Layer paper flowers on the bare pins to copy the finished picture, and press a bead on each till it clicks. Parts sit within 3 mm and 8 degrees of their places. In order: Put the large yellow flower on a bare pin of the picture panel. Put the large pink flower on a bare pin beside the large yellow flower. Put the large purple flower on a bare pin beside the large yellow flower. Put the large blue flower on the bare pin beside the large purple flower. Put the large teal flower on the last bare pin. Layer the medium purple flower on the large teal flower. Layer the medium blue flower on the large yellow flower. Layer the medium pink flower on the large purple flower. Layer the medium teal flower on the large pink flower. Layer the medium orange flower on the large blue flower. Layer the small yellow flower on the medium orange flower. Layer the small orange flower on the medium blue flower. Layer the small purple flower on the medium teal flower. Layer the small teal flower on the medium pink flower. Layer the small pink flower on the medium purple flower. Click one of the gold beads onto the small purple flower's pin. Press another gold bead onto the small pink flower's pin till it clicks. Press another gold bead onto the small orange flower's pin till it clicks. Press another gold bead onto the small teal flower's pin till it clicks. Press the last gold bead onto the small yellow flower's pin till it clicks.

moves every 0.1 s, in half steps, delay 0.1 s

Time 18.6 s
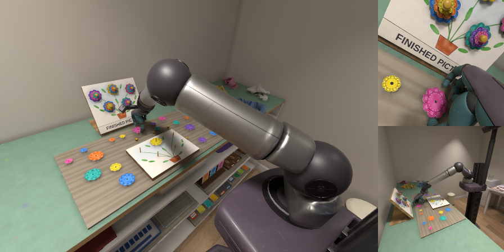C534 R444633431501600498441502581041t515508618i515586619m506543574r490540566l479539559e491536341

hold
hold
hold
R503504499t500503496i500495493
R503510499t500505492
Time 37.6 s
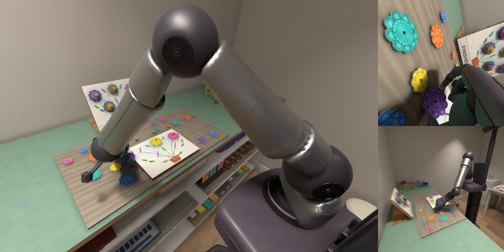C534 R447630376540583539426504567041t515508617i515586619m506544574r490540566l479539559e498513321

R507506503
R506502502
hold
hold
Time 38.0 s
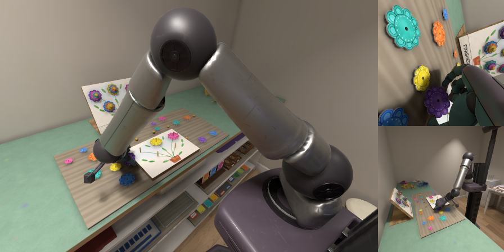C534 R448631376540583539426504567041t515508617i515586619m506544574r490540566l479539559e498513321

R504502502t500502497i500495493
R507508503t500505492
R509510504i500496492
R507508503t501505493i501496494
Rt501504495i501496496
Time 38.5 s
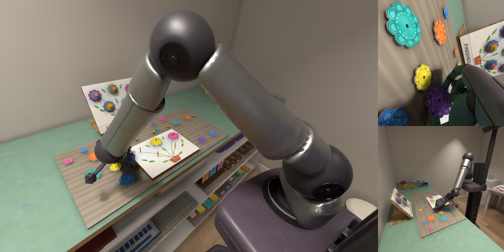C534 R449633377540583539426504567033t515513610i515580610m506544574r490540566l479539559e497514321

R504500502t501504497i501495498
Rt500502499i500498500
Rt500503500i501496499m500500499r500500499
Rt500504500i501494499m500500497r500500497l500500498
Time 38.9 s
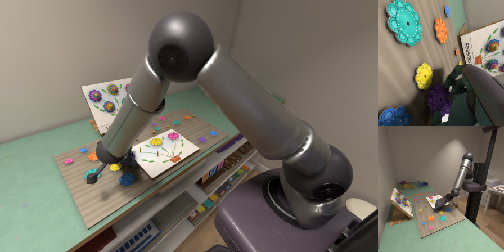C534 R449633377540583539426504567029t516516607i516578608m506544574r490540566l479539559e497514321

R503500499t500506499i501493498
Rt500507498i501492498m500500497r500500497l501500497
R503500499t500508498i501491498m500500497r500500497
R503496499m500500497r500500497l501501498
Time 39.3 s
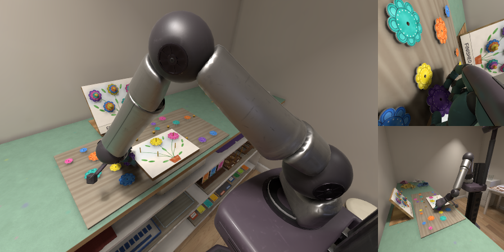C534 R449633377540583539426504567029t517516607i516577608m506544571r490540563l479539557e497514321

R502490501t499509498i501489497m500500497r500500497l500500498
R502482501
R503474499499500502500t500510497i502488496m500500497r500501498l500500498
R504470500492500509500
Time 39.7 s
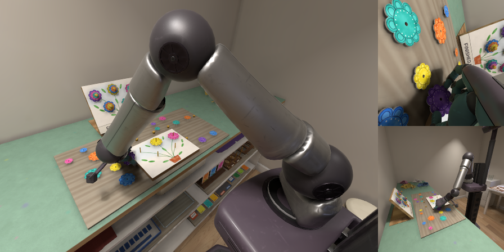C534 R449631377540583539426504567029t516517608i516578608m506544567r491540559l479539554e499513321

R506470501483500519500t500510497m500500497r499501498l500501498
R507470503475500526500
R507470503472500529500
R507470505470500528500t499510497m500501499r500501499l500501499
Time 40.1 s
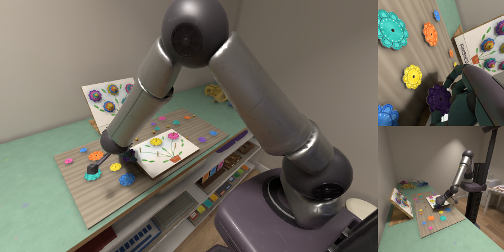C534 R449627377530590531426502567028t517517608i516578608m506544564r490541557l479540552e505506324

R507472505470500528500
R507472503471500527500
R507472503473500527500r500501499l500501499e539470526
R507472503472500529500e533474519
